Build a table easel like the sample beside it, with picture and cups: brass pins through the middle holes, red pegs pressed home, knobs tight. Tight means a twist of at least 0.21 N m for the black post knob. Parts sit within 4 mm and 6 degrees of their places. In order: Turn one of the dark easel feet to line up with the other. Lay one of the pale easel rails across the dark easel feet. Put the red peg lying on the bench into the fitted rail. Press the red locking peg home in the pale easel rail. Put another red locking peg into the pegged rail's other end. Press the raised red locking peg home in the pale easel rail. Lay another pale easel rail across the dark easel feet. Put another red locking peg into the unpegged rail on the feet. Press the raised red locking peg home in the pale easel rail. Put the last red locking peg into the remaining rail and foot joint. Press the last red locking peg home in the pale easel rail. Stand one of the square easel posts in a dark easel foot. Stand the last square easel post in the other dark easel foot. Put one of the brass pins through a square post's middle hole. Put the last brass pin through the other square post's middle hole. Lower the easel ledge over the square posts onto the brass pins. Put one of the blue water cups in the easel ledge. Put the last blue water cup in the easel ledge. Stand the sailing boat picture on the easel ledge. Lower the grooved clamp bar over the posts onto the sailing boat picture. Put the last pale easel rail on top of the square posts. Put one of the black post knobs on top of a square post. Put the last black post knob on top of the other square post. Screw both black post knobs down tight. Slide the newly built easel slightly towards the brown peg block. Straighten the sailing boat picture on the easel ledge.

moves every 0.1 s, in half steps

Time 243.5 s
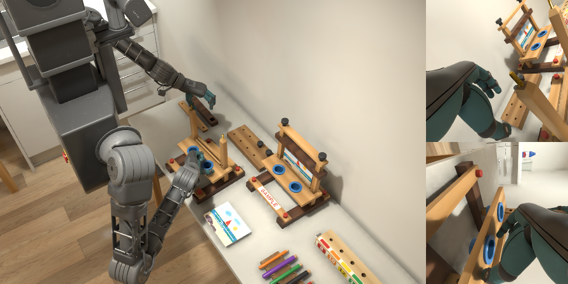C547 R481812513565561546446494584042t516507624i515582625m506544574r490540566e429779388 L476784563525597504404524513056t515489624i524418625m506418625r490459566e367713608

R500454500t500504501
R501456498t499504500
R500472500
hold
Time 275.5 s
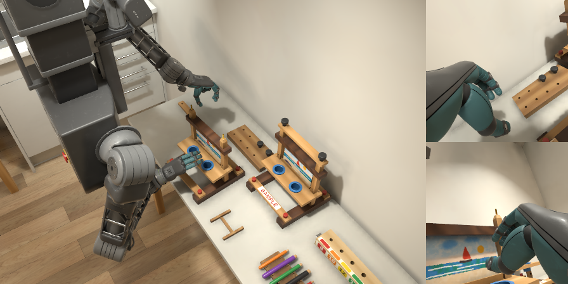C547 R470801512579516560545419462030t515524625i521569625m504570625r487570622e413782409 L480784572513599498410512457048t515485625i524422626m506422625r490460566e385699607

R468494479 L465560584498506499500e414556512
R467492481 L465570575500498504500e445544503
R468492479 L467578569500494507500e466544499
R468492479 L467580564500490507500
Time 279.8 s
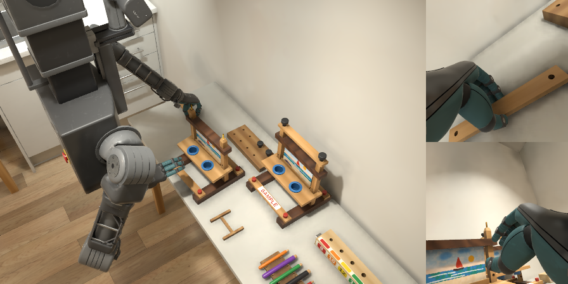C547 R455797502579516560545419462030t515524625i521569625m504570625r487570622e405776399 L460839610499600500417499445025t515474624i524434626m506434625r490460561e372731604

L506458490498502499500r500500497
L512436472497504498500
L520422454495508497500r500499497
L526422439494510499500
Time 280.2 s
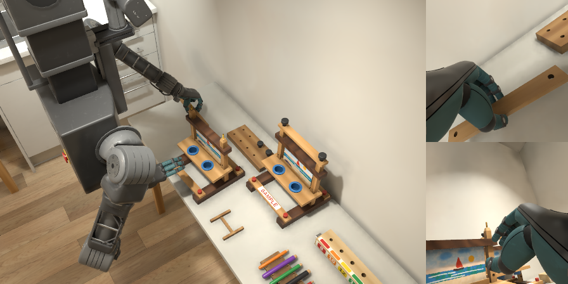C547 R455797502579516560545419462030t515524625i521569625m504570625r487570622e405776399 L463826603501600497415499448025t515474624i524434626m506434625r490459558e369725606

L532426430492512498500
L534426427492512498500i499509497r500499499
L533428429492512498500
L533428429492512498500
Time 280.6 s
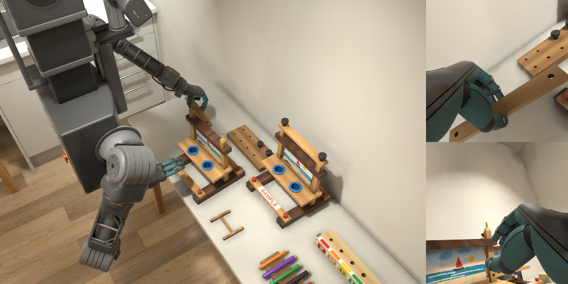C547 R455797502579516560545419462030t515524625i521569625m504570625r487570622e405776399 L470810588502600491410498456025t515474624i524434626m506434625r490458557e369721607

L532426430493510496500r500499499e516476505
L529422431494506494500
L523422433496502491500
L521420433500498488500
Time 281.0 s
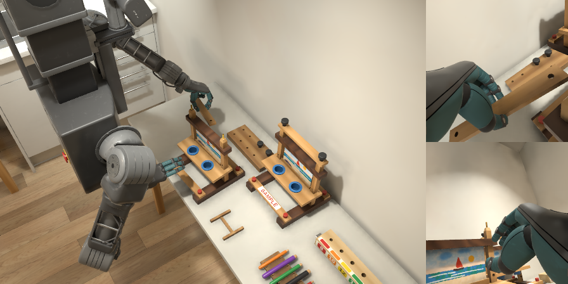C547 R455797502579516560545419462030t515524625i521569625m504570625r487570622e405776399 L475794573507599488409502459025t515474624i524434626m506434625r490457556e372717608

L517416436503492488500
L513412438505486484500
L510410439506482482500
L507414437507480483500e550488497
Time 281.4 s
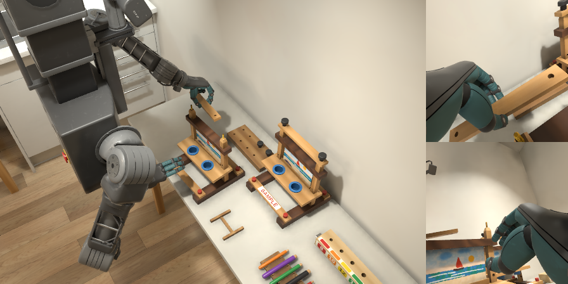C547 R454797502579516560545419462030t515524625i521569625m504570625r487570622e406776399 L479775560519598494415514450025t515474624i524434626m506434625r490457556e377716608

L508420431508482491500
L512430421508484502500
L513444410505486515500
L514460404502490524500
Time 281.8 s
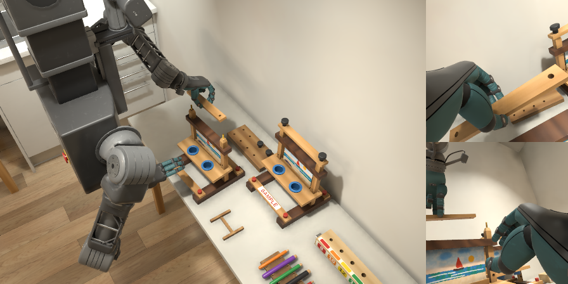C547 R455797502579516560545419462030t515524625i521569625m504570625r487570622e405777399 L481762543516599500420513441025t515474624i524434626m506434625r490457556e397712604

L512482412501492531500
L507508428500496528500
L505522452499498518500
L501522478
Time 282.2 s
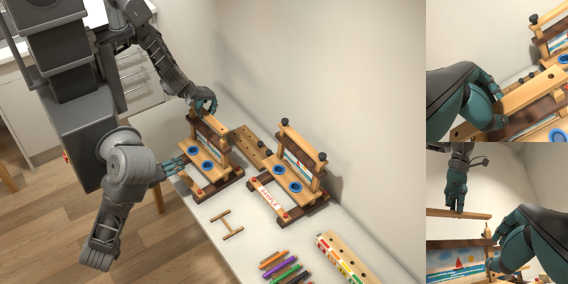C547 R455797502579516560545419462030t515524625i521569625m504570625r487570622e405777399 L482763530500600500421500438025t515474624i524434626m506434625r490457556e417711595

L502516497
L501508503500500500500
hold
L500500500
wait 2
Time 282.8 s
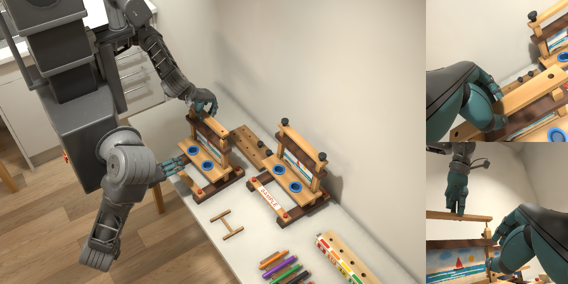C547 R455797502579516560545419462030t515524625i521569625m504570625r487570622e405777399 L482765530500600500421500438025t515474624i524434626m506434625r490457556e418712594

hold
L500502500
L501506503501498503500
L502508504
L503510502
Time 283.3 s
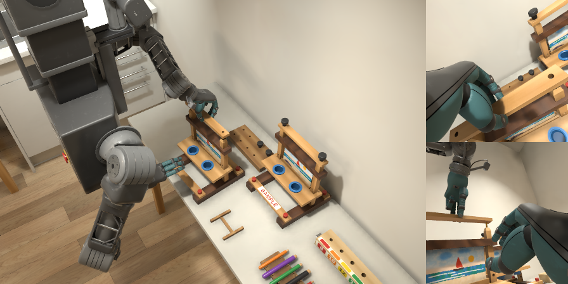C547 R455797502579516560545419462030t515524625i521569625m504570625r487570622e405777399 L482766530499600501422499438025t515474624i524434626m506434625r490457556e418713594

L502512501
L500512500
L500510500
L500510500
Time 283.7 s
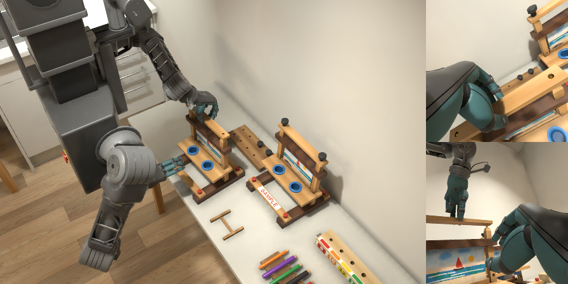C547 R455797502579516560545419462030t515524625i521569625m504570625r487570622e405777399 L482769530498600501422499438025t515474624i524434626m506434625r490457556e418714594

L500510500
L500510500
L500510500
L500510500
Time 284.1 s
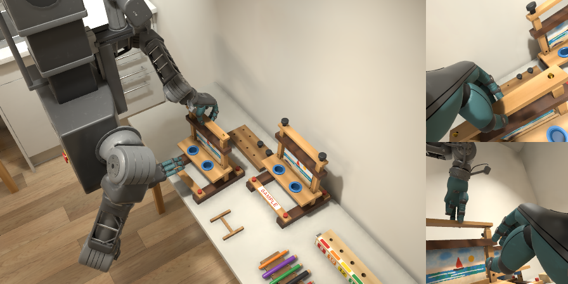C547 R455797502579516560545419462030t515524625i521569625m504570625r487570622e405777399 L482771530499600501422499438025t515474624i524434626m506434625r490457556e418715594

L500508500
hold
L500502500
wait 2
R502498497 Lt501492499i499504499m500504499
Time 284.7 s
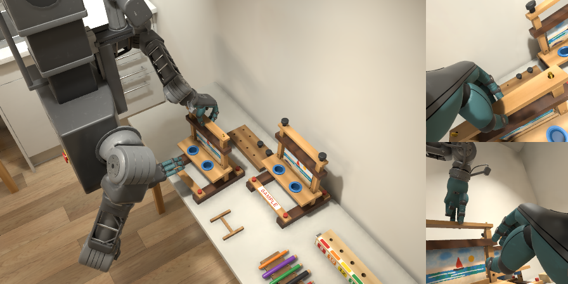C547 R455797502579516560545419462030t515524625i521569625m504570625r487570622e405777399 L482772530499600501422499438025t515474624i524435625m506434625r490457556e418715594

R505496491 Lt500499500i500500501m500500501
R509492480 Lt500502500i500498500m500498500
R514490471 L500500500t500504500i500496500m500496500
R520486463 L500490500t500506499i500492499m500493499r500501502
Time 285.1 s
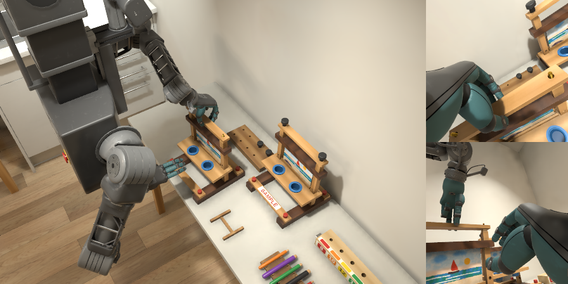C547 R456796498579516560545419462030t515524625i521569625m504570625r487570622e406776395 L482772530498600501422499438030t515477625i524432626m506432625r490457556e418715593

R523484458 L500476504t500504500r500501505
R523482453e518484453 L498462527i500496500r500501505
R524482451 L495458553t500499500r500501506
R526482452 L491470583t500499500i500501500r500501505
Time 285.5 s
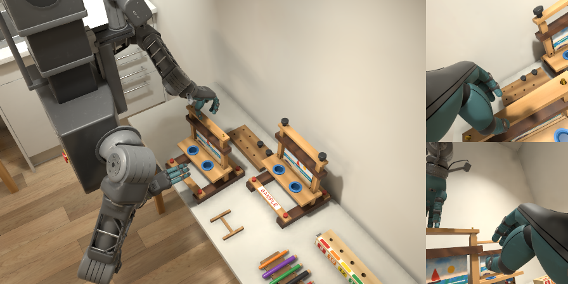C547 R461792489579516560545419462030t515524625i521569625m504570625r487570622e409772385 L482765536499600501422499438040t515481624i524425626m506426625r490459562e414711597

R524484451 L488488604i500501500r500501504
R524482451 L484496614
R524482451 L482498614
R524482451 L480498613
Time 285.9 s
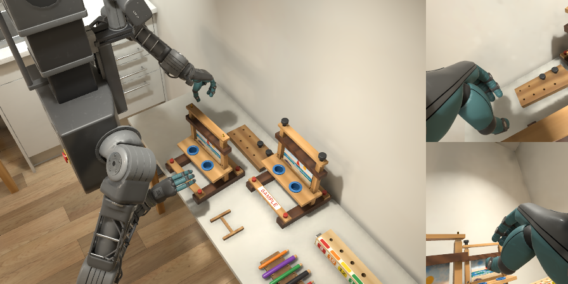C547 R467788478579516560545419462030t515524625i521569625m504570625r487570622e412767376 L479763559498600500422499438039t515480624i524426626m506426625r490460566e393709606

R524482451 L478504612
R526482452 L476516609
R525482454 L473532605
R521484457 L475548599
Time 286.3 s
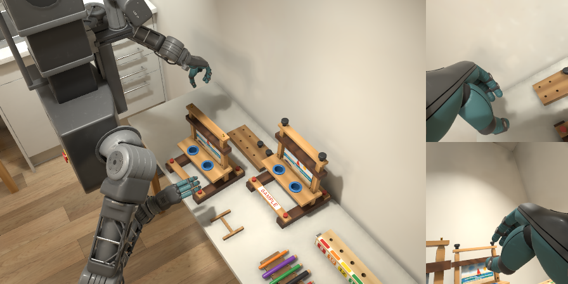C547 R472785468579516560545419462030t515524625i521569625m504570625r487570622e416761367 L474766582498600500422499438039t515480624i524426626m506426625r490460566e374709608

R519486460 L474560592
R516488468 L474568580
R513490478e518486481 L476568569
R509494484 L484552551
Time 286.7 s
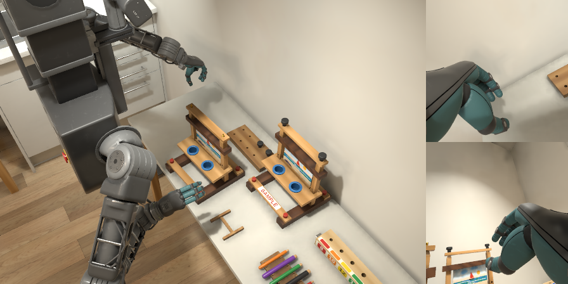C547 R475782461579516560545419462030t515524625i521569625m504570625r487570622e419756361 L468780599498600500422499438039t515480624i524426626m506426625r490460566e363712608

R506496490 L491534532
L495514516
hold
hold
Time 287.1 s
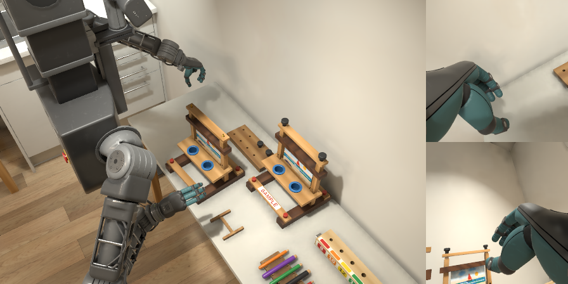C547 R476782460579516560545419462030t515524625i521569625m504570625r487570622e420755360 L467784603498600500422499438039t515480624i524426626m506426625r490460566e361713607

L501500498
hold
hold
B504500500
B515500500
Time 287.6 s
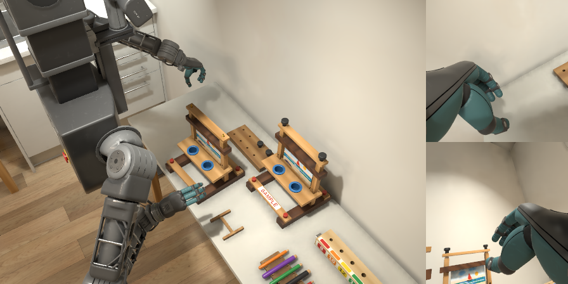C547 R476782460579516559545419462030t515524625i521569625m504570625r487570622e421756360 L467785603498600500422499438039t515480624i524426626m506426625r490460566e362713608

B526500499
B529500499
B520500499
hold
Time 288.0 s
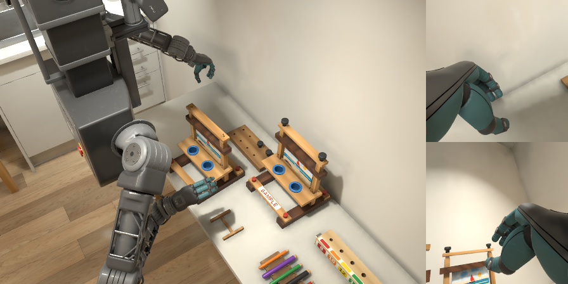C547 R486781466579515559545419462030t515524625i521569625m504570625r487570622e429756366 L477784609499600500422499438039t515480624i524426626m506426625r490460566e371713613

hold
hold
hold
hold
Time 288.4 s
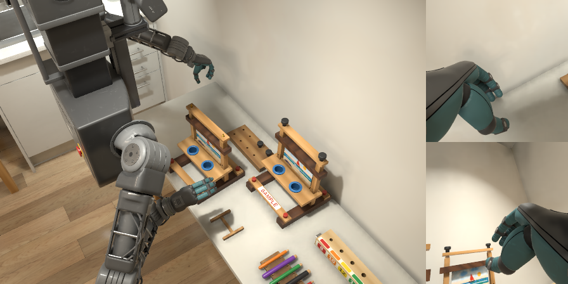C547 R485782465579516559545419462030t515524625i521569625m504570625r487570622e429756366 L476784609498600500422499438039t515480624i524426626m506426625r490460566e371713613

hold
hold
L502500497498500499500
L504500489492498498500
L508502479484494495500
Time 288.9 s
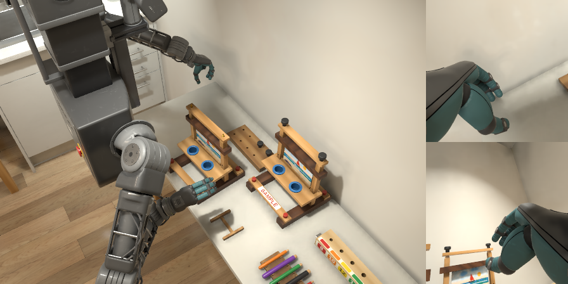C547 R485782465579516559545419462030t515524625i521569625m504570625r487570622e429756366 L476785607499600498422498437039t515480624i524426626m506426625r490460566e371713613

L511502469479492492500
L515500458471488490500
L517498447462486490500
L522494439454482487500
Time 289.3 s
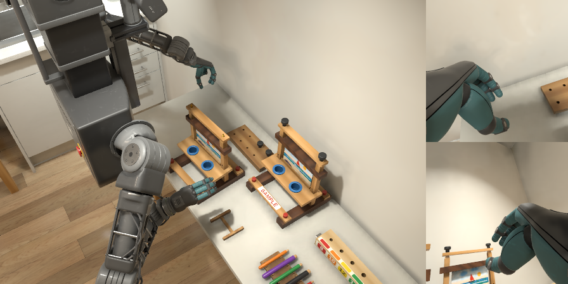C547 R485782465579516559545419462030t515524625i521569625m504570625r487570622e429756366 L479785598506597478427489432039t515480624i524426626m506426625r490460566e371714613

L526486432448478486500
L528480424441474486500e504504500
L531470419433470489500e506500501
L534460418425468489500e509502501
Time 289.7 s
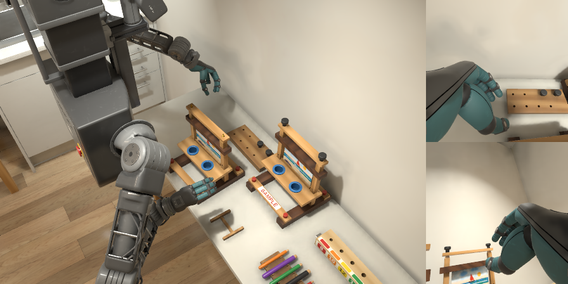C547 R485782465579516559545419462030t515524625i521569625m504570625r487570622e429755366 L486780581523579443438466429039t515480624i524426626m506426625r490460566e373715613

L536450422420464490500e507508500
L538440427413460494500e507510500
L538430434408458499500e507510500
L541422445401456503500e507510500
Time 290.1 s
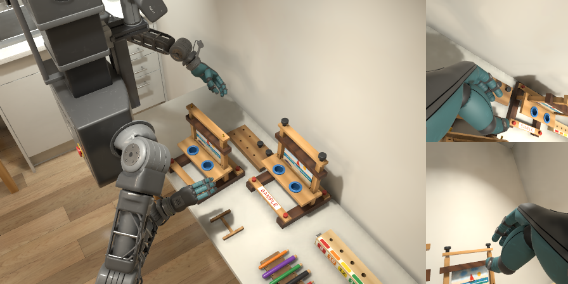C547 R485782465579516559545419462030t515524625i521569625m504570625r487570622e429756366 L495766564547532418455428447039t515480624i524426626m506426625r490460566e375717613

L543416458398454505500e510510499
L541418473394452510500e510510499
L539418488391454515500
L539424504387454520500
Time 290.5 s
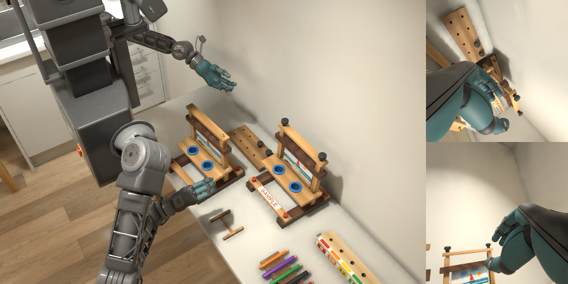C547 R485782465579516559545419462030t515524625i521569625m504570625r487570622e429756366 L505746559574477437471404501039t515480624i524426626m506426625r490460566e377719613

L538434518385454523500
L534448529384456525500
L529462538383458527500
L526476543383460527500
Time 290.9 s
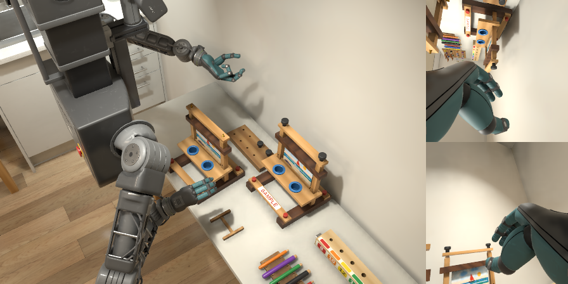C547 R485782465579516559545419462030t515524625i521569625m504570625r487570622e429756366 L513734567592462495475430567039t515480624i524426626m506426625r490460566e378722612

L523492544384462528500
L517506542388464530500
L510518538390464531500
L506528534394464531500
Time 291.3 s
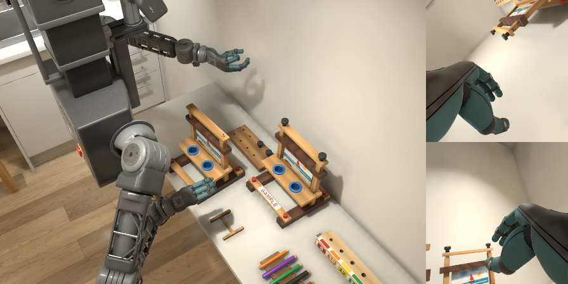C547 R485782465579516559545419462030t515524625i521569625m504570625r487570622e429756366 L517735578592499540460493591039t515480624i524426626m506426625r490460566e380724612

L502536524400466529500
L497540517405468528500
L492544509410468527500
L489544503418470526500
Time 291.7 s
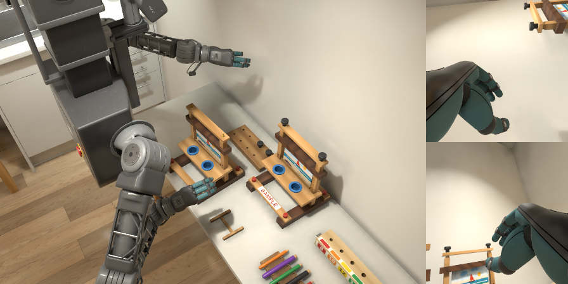C547 R485782465579516559545419462030t515524625i521569625m504570625r487570622e429756366 L516746582575548544436540565039t515480624i524426626m506426625r490460566e381727611

L486542496423472525500
L484538491430474524500
L485534489440476523500
L486530487448478521500
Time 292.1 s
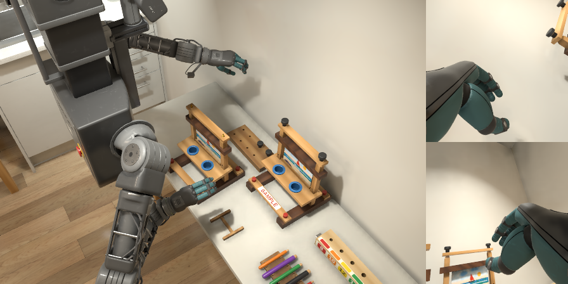C547 R485782465579516559545419462030t515524625i521569625m504570625r487570622e429756366 L512755580557579524418551526039t515480624i524426626m506426625r490460566e382729611

L486526487455482518500
L486522487463484516500
L490516489471488513500
L492512491478490510500
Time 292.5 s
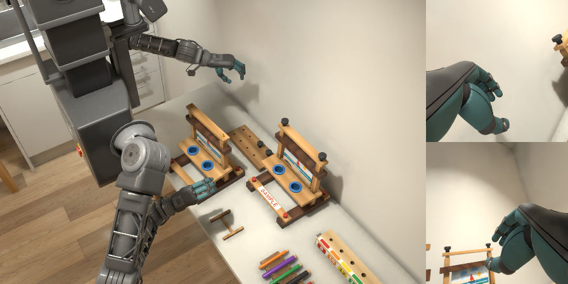C547 R485782465579516559545419462030t515524625i521569625m504570625r487570622e429756366 L509760576545589506411545502039t515480624i524426626m506426625r490460566e383731610

L494508494487494506500
L498504496494498503500
hold
hold
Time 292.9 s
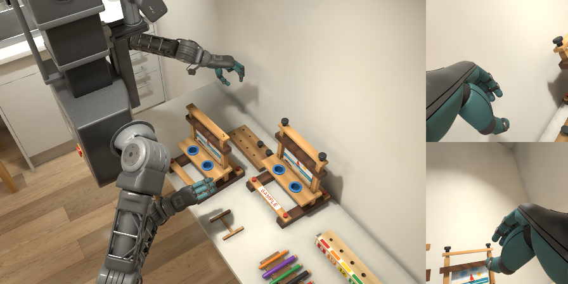C547 R485782465579516559545419462030t515524625i521569625m504570625r487570622e429756366 L509761575542591501409542496039t515480624i524426626m506426625r490460566e383731610

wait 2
Lt500503501i499495501m500504498
Lt500513502i497485502m499519487
Lt500524500i495475500m499526471
Lt500526498i494475497m500523457
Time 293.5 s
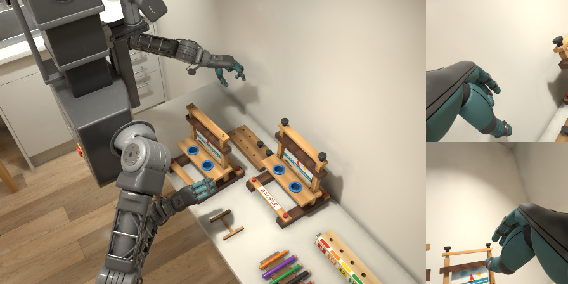C547 R485782465579516559545419462030t515524625i521569625m504570625r487570622e429756366 L509761575542591502409542496051t515493626i521410628m505445610r490460566e383731610

Lt500519497i494484496m501512469
Lm501503482
Lm501500493
hold
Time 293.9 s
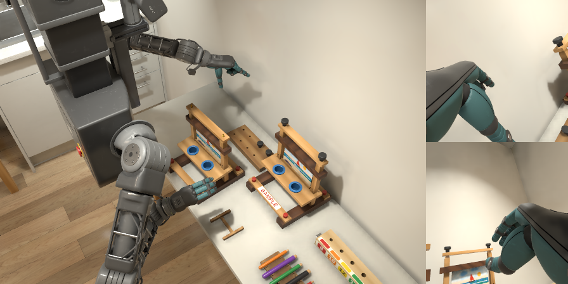C547 R485782465579516559545419462030t515524625i521569625m504570625r487570622e429756366 L509761575542591502409542496071t515512623i515394624m506456576r490460566e383731610

L500504500t500490501i500505502
L507516495501504503500t500484502i500512502
L516532488502508508500t500486501
L530558480504514514500t500489500i500512500
